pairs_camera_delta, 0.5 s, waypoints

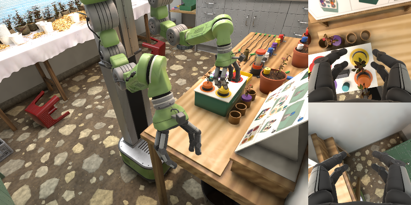R 80 148 531, 34 93 14, -88 36 -29, 61, tips 19 -39 146, 18 39 147, -18 39 146, -18 -39 147. L 344 -93 881, 26 86 44, -79 45 -42, 60, tips 19 38 147, 18 -38 147, -18 -38 146, -18 38 146. Base. Camera 707, -11 -77 -63

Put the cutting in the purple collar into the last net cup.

R: position x=+0 y=+1 z=+0 grip=+1 thumb thumb_x=+0 thumb_y=+0 thumb_z=+0 index index_x=+0 index_y=+0 index_z=+0 middle middle_x=+0 middle_y=+0 middle_z=+0 ring ring_x=+0 ring_y=+0 ring_z=+0 | L: position x=+67 y=-50 z=-29 rotation rx=-2.9 ry=-3.7 rz=-5.5 grip=+1 thumb thumb_x=+0 thumb_y=+0 thumb_z=+0 index index_x=+0 index_y=+0 index_z=+0 middle middle_x=+0 middle_y=-1 middle_z=+0 ring ring_x=+0 ring_y=+1 ring_z=+0 | base forward=+0 left=+0 turn_left=+0.0
